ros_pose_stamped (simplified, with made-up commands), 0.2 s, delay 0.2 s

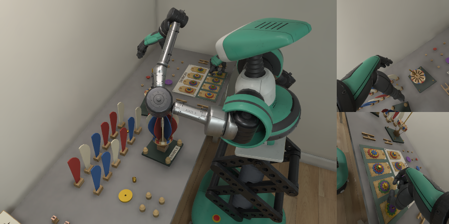R 293 -417 42, 1 -2 -100, 74 67 0, 7, tips 17 31 106, 18 62 108, 7 43 71, -10 40 62, -22 39 56. L 499 -15 344, 0 0 -100, -100 0 0, 96, tips 15 12 123, 21 -106 124, 4 -106 125, -13 -107 122, -28 -104 102. Base. Camera 60 935 975, 27 -69 -68, -93 -37 0
right_pose: {position: {x: 0.2931, y: -0.4165, z: 0.0425}, orientation: {x: 0.406, y: 0.914, z: -0.005, w: 0.008}}
right_gripper: {position: 0.0066}
right_thumb: {thumb_x: 0.0174, thumb_y: 0.0312, thumb_z: 0.1062}
right_index: {index_x: 0.0181, index_y: 0.0625, index_z: 0.1076}
right_middle: {middle_x: 0.0066, middle_y: 0.0432, middle_z: 0.0707}
right_ring: {ring_x: -0.0101, ring_y: 0.0403, ring_z: 0.0621}
right_little: {little_x: -0.0218, little_y: 0.0394, little_z: 0.0558}
left_pose: {position: {x: 0.4990, y: -0.0153, z: 0.3437}, orientation: {x: 0.708, y: -0.706, z: 0.000, w: 0.000}}
left_gripper: {position: 0.0960}
left_thumb: {thumb_x: 0.0151, thumb_y: 0.0120, thumb_z: 0.1231}
left_index: {index_x: 0.0211, index_y: -0.1057, index_z: 0.1242}
left_middle: {middle_x: 0.0040, middle_y: -0.1062, middle_z: 0.1253}
left_ring: {ring_x: -0.0125, ring_y: -0.1069, ring_z: 0.1216}
left_little: {little_x: -0.0281, little_y: -0.1044, little_z: 0.1022}
base: {forward: 0.0000, left: 0.0000, turn_left: 0.000}

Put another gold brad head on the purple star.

right_pose: {position: {x: 0.3183, y: -0.5104, z: 0.0497}, orientation: {x: 0.485, y: 0.872, z: -0.033, w: 0.059}}
right_gripper: {position: 0.0097}
right_thumb: {thumb_x: 0.0174, thumb_y: 0.0296, thumb_z: 0.1065}
right_index: {index_x: 0.0179, index_y: 0.0643, index_z: 0.1078}
right_middle: {middle_x: 0.0066, middle_y: 0.0436, middle_z: 0.0748}
right_ring: {ring_x: -0.0099, ring_y: 0.0399, ring_z: 0.0657}
right_little: {little_x: -0.0208, little_y: 0.0392, little_z: 0.0587}
left_pose: {position: {x: 0.4995, y: -0.0157, z: 0.3430}, orientation: {x: 0.708, y: -0.706, z: -0.001, w: 0.000}}
base: {forward: 0.0000, left: -0.0002, turn_left: 0.000}
